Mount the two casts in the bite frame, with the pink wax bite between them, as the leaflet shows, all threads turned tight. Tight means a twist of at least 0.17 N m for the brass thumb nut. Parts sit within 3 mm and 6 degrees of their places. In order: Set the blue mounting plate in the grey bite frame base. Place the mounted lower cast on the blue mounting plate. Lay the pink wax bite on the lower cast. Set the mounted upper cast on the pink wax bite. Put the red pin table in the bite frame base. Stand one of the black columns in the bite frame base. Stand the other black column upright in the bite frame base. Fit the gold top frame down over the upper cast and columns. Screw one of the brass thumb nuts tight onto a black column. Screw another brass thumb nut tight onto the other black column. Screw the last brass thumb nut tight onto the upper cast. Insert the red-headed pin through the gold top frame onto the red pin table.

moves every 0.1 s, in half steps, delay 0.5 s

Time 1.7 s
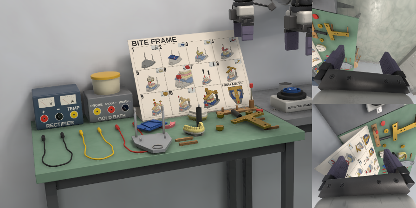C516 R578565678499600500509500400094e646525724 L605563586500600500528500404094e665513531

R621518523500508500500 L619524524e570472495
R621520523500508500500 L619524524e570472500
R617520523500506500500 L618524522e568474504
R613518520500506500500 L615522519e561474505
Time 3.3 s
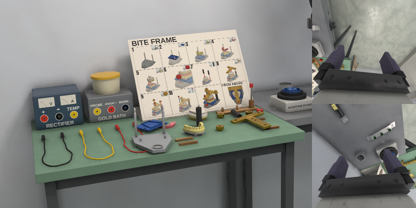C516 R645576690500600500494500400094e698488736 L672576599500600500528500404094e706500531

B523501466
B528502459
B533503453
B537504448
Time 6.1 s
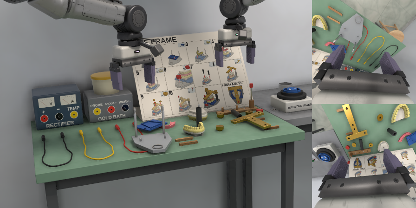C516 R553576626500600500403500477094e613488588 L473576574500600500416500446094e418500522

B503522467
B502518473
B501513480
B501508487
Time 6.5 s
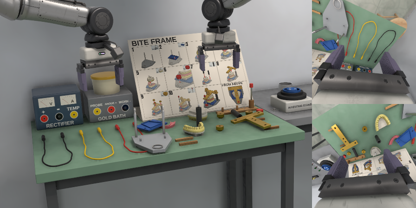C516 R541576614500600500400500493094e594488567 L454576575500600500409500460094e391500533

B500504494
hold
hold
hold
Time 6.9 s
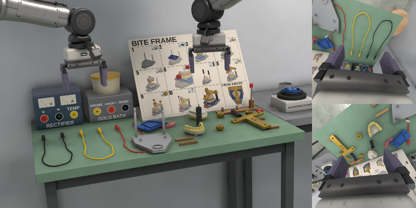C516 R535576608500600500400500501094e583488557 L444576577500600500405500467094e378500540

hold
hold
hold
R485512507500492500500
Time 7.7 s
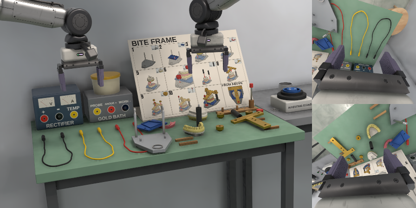C516 R534576607500600500400500502094e582488556 L444576577500600500405500468094e377500541

R420560530499460498500
R420560530500460500500
R422562529500458500500
R420562530500458500500
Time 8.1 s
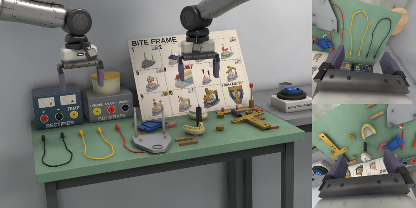C516 R523585611500600501401500483094e576499562 L444576577500600500405500468094e377500541

R420560530499460498500
R428554527499464498500
R437546524500468500500
R457534514500478500500
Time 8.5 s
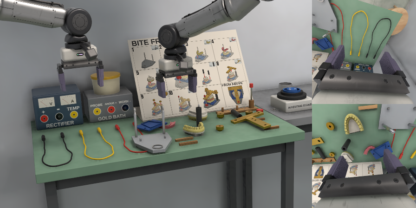C516 R506598617501600501411501455094e565514576 L444576577500600500405500468094e377500541

R476524507500486500500
R492516502
R498510501
R498506501
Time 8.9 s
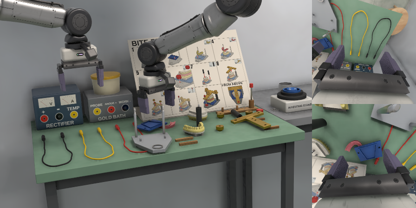C516 R491610623502600501427502432094e553523589 L443576577500600500405500468094e377500541

hold
hold
R502500499
hold
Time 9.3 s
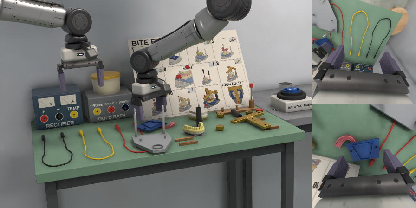C516 R487614624502600501431502428094e549525593 L444576577500600500405500468094e377500541

hold
hold
R500512500
R501526502
R499528503
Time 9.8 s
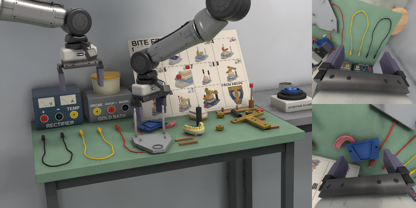C516 R487614624502600501431502428094e549525593 L444576577500600500405500468094e377500541

R500526500
R500522500
R500518500
R498510501
hold
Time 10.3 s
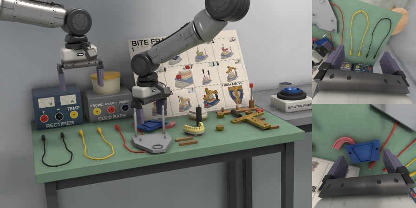C516 R488618624502600501431502428094e547526595 L444576577500600500405500468094e377500541

hold
R503500501500500500484
hold
hold
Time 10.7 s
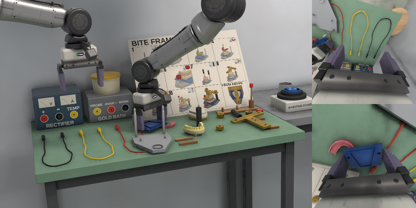C516 R487622624502600501431502428094e545526596 L444576577500600500405500468094e377500541

hold
hold
hold
hold
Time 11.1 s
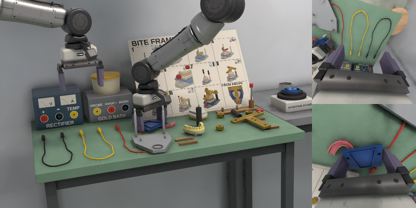C516 R488622624502600501431502428094e545526596 L444576577500600500405500468094e377500541

hold
R499478498
R499452498
R501424497
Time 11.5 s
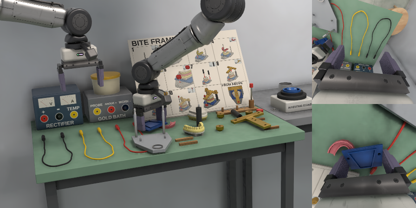C516 R488622624502600501431502428087e546526596 L444576577500600500405500468094e377500541

R500408496500496500500
R501416483500478500500e542488481
R503434470500458500500e545492501
R503454463499434498500e546498519
R501470460497416499500
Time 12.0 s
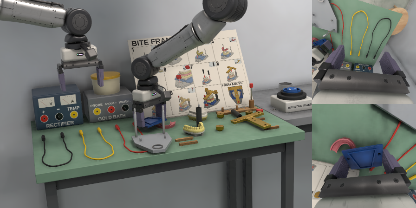C516 R488616624502600501431502428087e550525592 L444576577500600500405500468094e377500541

R502480457497408499500
R504482453497408499500
R505484450498408501500
R504486449498408501500
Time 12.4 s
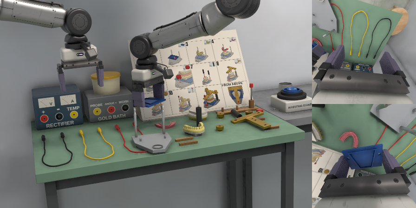C516 R488599620502600502448502415087e559523591 L444576577500600500405500468094e377500541

R504486449497408499500
R502484450497408499500
R503484451500408500500
R505486450500408500500
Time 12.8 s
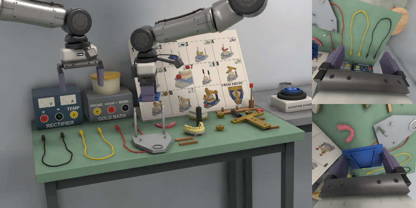C516 R489594610501600501512501401087e566524600 L444576577500600500405500468094e377500541

R503488451497408499500
R502494457497410499500
R502502461498412501500
R503516463500420500500
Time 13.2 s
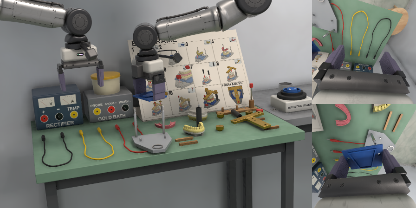C516 R489591599501600501572500431087e568525609 L444576577500600500405500468094e377500541

R501550471500450500500
R499582479
R500596488498498501500
R500592496
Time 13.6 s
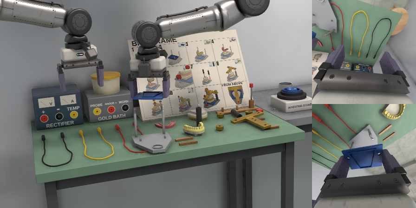C516 R490589589500600501600500492087e565527618 L444576577500600500405500468094e377500541

R501570502
R501546502
R500526500
R500514500
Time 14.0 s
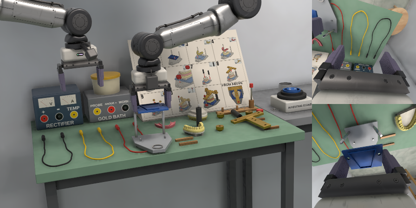C516 R490602584500600501598500522087e558528618 L444576577500600500405500468094e377500541

R500506500
R500504500
hold
hold
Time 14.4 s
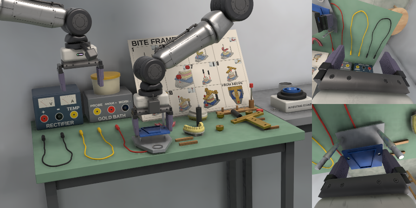C516 R490616584499600500598500522087e553529617 L444576577500600500405500468094e377500541

hold
R500500500
R500502500
R500506500
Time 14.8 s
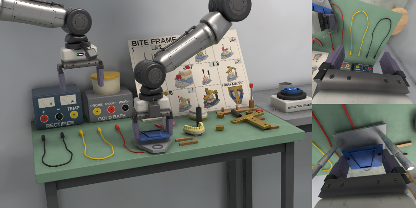C516 R491617584499600500598501522087e553529617 L444576577500600500405500468094e377500541

R500508500
R500510500
R500512500
R500512500
R500508500
R500504500
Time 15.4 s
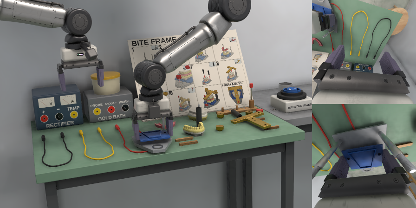C516 R491618584500600500598500522087e552529617 L444576577500600500405500468094e377500541

hold
hold
R500502500499500498510
hold
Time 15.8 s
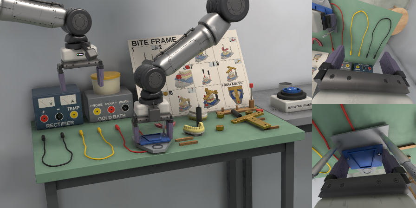C516 R490620584499600500598500522087e551529616 L444576577500600500405500468094e377500541

hold
hold
hold
hold
R500480500
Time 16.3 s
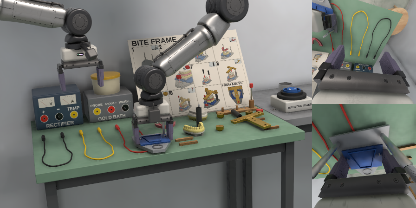C516 R490621584500600500598500522087e550529616 L444576577500600500405500468094e377500541

R500456500
R507430503
R515416510502498499488
R536418525502494499500
R557430540500490500500
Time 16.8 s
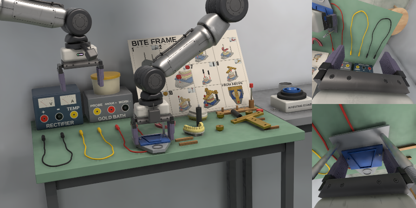C516 R490621584500600500598500522094e551529616 L444576577500600500405500468094e377500541

R573448554500486500500
R580460559500484500500
R583468560500484500500
R585476559500486500500
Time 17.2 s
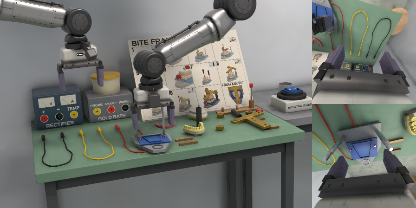C516 R492605585500600500597500523094e562527621 L444576577500600500405500468094e377500541

R572510550500488500500
R553548538500490500500
R530572522
R511576507
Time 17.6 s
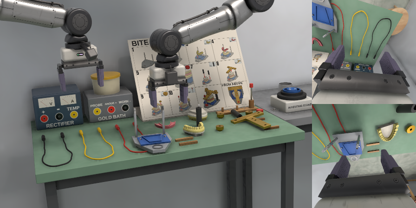C516 R508594596500600500594500533082e579521633 L444576577500600500405500468094e377500541

R500560500
R497540499
R500522500
R502512499
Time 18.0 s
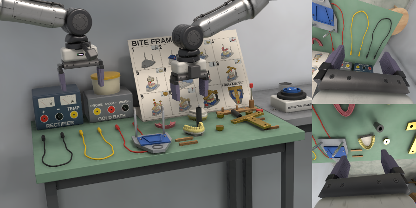C516 R521599606500600500591500540082e586516639 L444576577500600500405500468094e377500540

R500506500
hold
hold
R500500500
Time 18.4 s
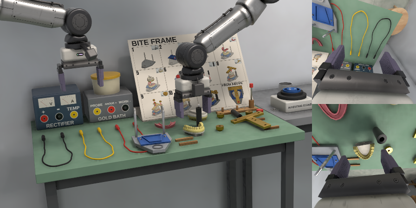C516 R522610606500600500591500540082e582519638 L444576577500600500405500468094e377500541

hold
hold
R500516500
R500534500
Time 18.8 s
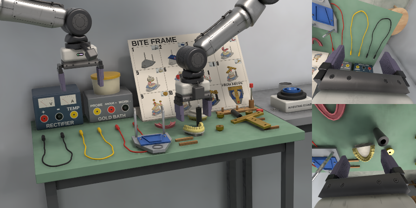C516 R522612606500600500591500540082e581519638 L444576577500600500405500468094e377500541

R500540500499500498500
R500536500
R498530501
R500524500
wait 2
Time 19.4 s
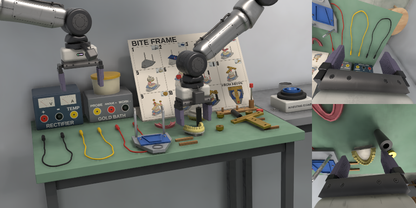C516 R522617606500600500591500540082e579521636 L443576577500600500405500468094e377500541

R500500500
R500500500500500500475
R500500500
hold
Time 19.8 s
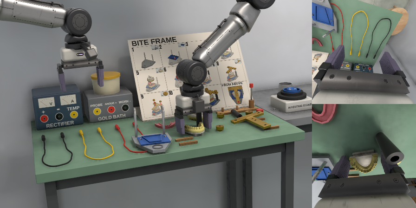C516 R522622606500600500591500540082e576522635 L444576577500600500405500468094e377500541

hold
hold
hold
hold
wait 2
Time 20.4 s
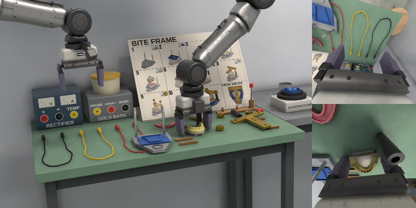C516 R522622606500600500591500540074e576522635 L444576577500600500405500468094e377500541

hold
R500480500
R500458500
R500432500
R500412500
R496402498
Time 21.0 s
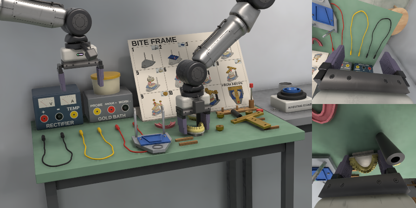C516 R522622606500600500591500540066e576522635 L444576577500600500405500468094e377500541

R488406491
R462426476500506500500
R437448458500512500500
R417474448500516500500
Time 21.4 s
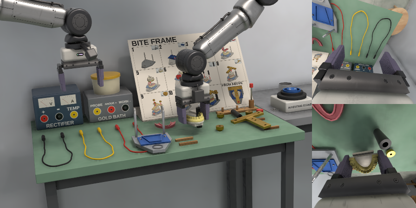C516 R522609606500600500591500540066e582518638 L444576577500600500405500468094e377500541

R412492443500516500500
R412506443500516500500
R416516446500516500500
R432542457500512500500
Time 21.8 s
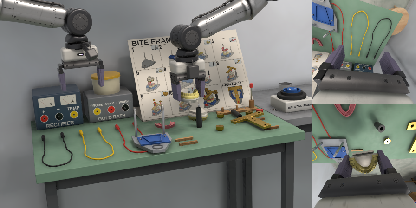C516 R515593601500600500593500537066e583518636 L444576577500600500405500468094e377500541

R455568471501508502500
R480580486
R495576496
R501558502
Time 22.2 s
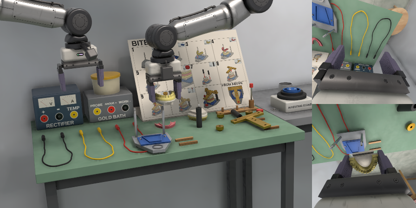C516 R496594590501600500597499525066e567526624 L444576577500600500405500468094e377500541

R501536502
R501520502
R500510500
R500506500
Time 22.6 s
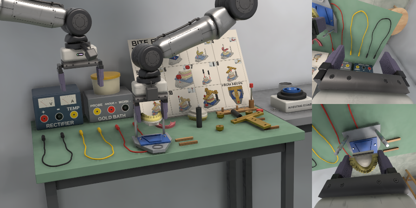C516 R490609586500600500598500522066e556528619 L444576577500600500405500468094e377500541

hold
hold
hold
hold
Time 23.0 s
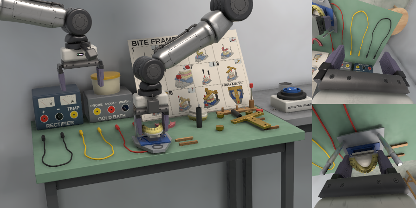C516 R490615586500600500598500522066e554529618 L444576577500600500405500468094e377500541

R501502502497500499500
R501504502
R501506502
R500508500
R500510500
R500510500
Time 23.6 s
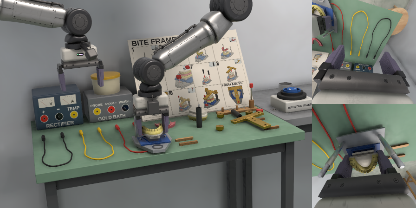C516 R490615586500600499598500522066e554529618 L444576577500600500405500468094e377500541

hold
hold
hold
hold
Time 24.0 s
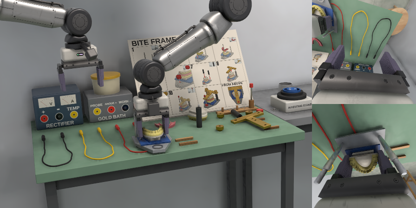C516 R490617586500600499598500522066e553529618 L444576577500600500405500468094e377500541

R500502500500500500510
hold
hold
hold
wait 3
